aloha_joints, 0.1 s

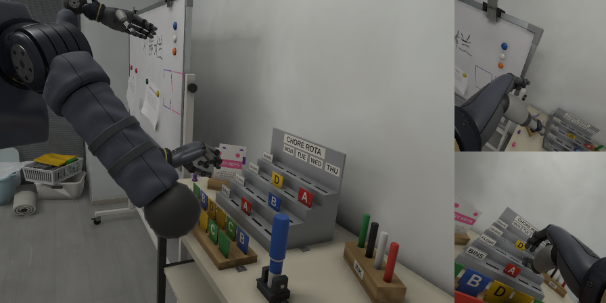R joints 13 45 -56 126 -52 -93 88, 485 -273 165, 66 -39 -64, 56 -32 77, 18, tips 15 30 124, 24 63 125, 6 63 125, -10 40 66, -21 39 60. L joints 62 23 -12 111 52 -87 72, 580 111 539, 25 -83 -49, -97 -20 -15, 96, tips 15 12 123, 21 -106 124, 4 -106 125, -13 -107 122, -28 -104 102. Torso joints 749. Base. Camera -267 -816 468, 81 53 -26, 56 -82 7
[1.074, 0.409, -0.203, 1.943, 0.915, -1.514, 1.264, 1.00, 0.015, 0.012, 0.123, 0.021, -0.106, 0.124, 0.004, -0.106, 0.125, -0.013, -0.107, 0.122, -0.028, -0.104, 0.102, 0.234, 0.788, -0.976, 2.194, -0.905, -1.622, 1.528, 0.18, 0.015, 0.030, 0.124, 0.024, 0.063, 0.125, 0.006, 0.063, 0.125, -0.010, 0.040, 0.066, -0.021, 0.039, 0.060, 0.749, 0.000, 0.000, 0.000]

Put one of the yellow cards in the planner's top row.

[1.074, 0.409, -0.204, 1.943, 0.914, -1.514, 1.264, 1.00, 0.015, 0.012, 0.123, 0.021, -0.106, 0.124, 0.004, -0.106, 0.125, -0.013, -0.107, 0.122, -0.028, -0.104, 0.102, 0.231, 0.792, -0.967, 2.192, -0.874, -1.615, 1.530, 0.18, 0.015, 0.031, 0.124, 0.024, 0.064, 0.125, 0.006, 0.063, 0.125, -0.010, 0.040, 0.066, -0.021, 0.039, 0.060, 0.749, 0.000, 0.000, 0.000]
